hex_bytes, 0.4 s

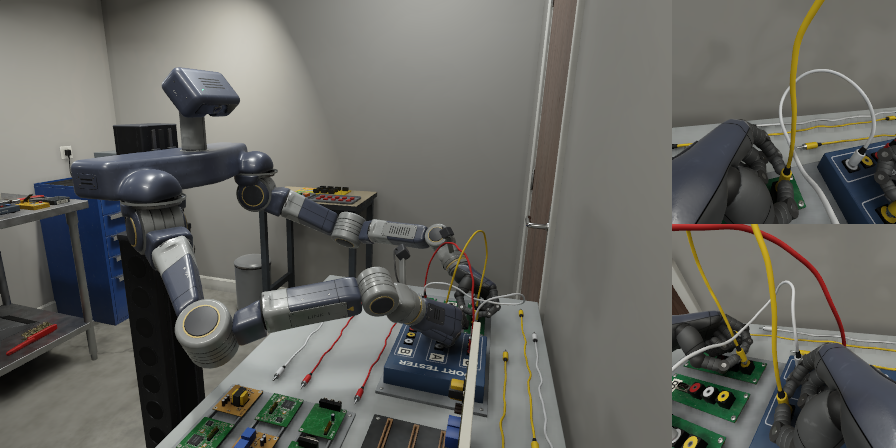R 227 453 844, 20 70 68, 96 0 -29, 0, tips 18 36 106, 18 58 108, 6 43 68, -9 40 60, -20 38 54. L 317 464 909, -28 68 -68, -92 0 38, 0, tips 17 -36 107, 19 -58 108, 7 -45 63, -10 -42 56, -21 -38 54. Base. Camera 508, 0 26 97, 100 0 0

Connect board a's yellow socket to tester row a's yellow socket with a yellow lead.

81F7FF7D78426E775FEA680A7A98027FA85E8028007FF81A8008008007FA80180E8257F97D67B26CB8BEE8780A8578037F27A480280080D8278068058157F280180A800800800
